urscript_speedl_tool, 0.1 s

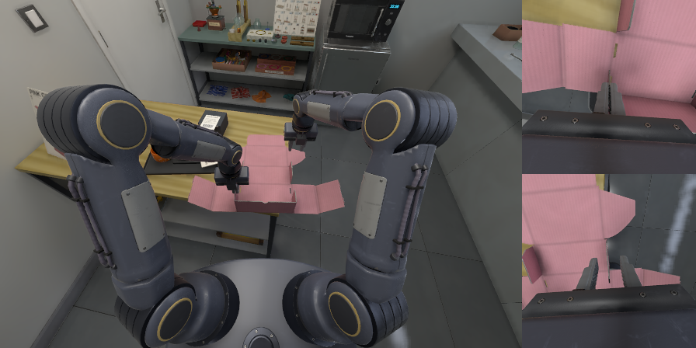R 138 565 531, 0 99 14, 100 0 -2, 35. L -96 630 376, 0 100 3, 100 0 3, 2. Base. Head 0 54. Camera 717, 0 81 58, 100 0 0

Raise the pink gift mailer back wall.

speedl(in_tool([0.000, 0.000, 0.000, 0.00, 0.00, 0.00]), a=5) # right
rq_move(175) # right
speedl(in_tool([0.000, 0.000, 0.000, 0.00, 0.00, 0.00]), a=5) # left
rq_move(255) # left
set_base([0.000, 0.000, 0.00])
set_head([0.00, 0.00])
